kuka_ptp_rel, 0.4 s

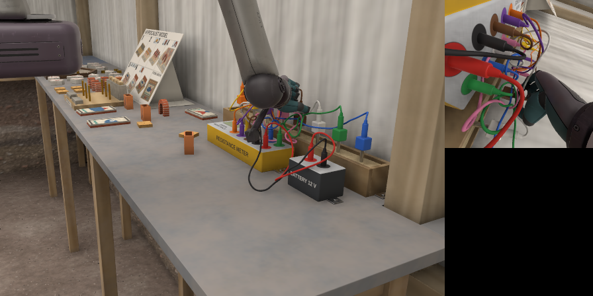R joints 6 73 -10 90 -51 -72 -53, 674 6 119, 93 0 -38, 4 100 9, 0, tips 14 37 105, 19 56 108, 7 45 62, -10 43 56, -22 42 51. Torso joints 868. Base. Camera 28 -824 352, 43 85 -31, 89 -45 1

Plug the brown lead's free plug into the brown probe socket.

PTP_REL {A1 -0.30, A2 -2.94, A3 -0.52, A4 4.46, A5 -0.48, A6 -0.23, A7 -0.37}
GRIP(19.4)
SET_thumb({thumb_x -5.5, thumb_y -39.2, thumb_z 17.6})
SET_index({index_x -7.3, index_y 41.9, index_z 18.2})
SET_middle({middle_x 0.0, middle_y -0.6, middle_z 9.0})
SET_ring({ring_x 0.2, ring_y -1.9, ring_z 8.2})
SET_little({little_x 0.7, little_y -2.3, little_z 6.7})
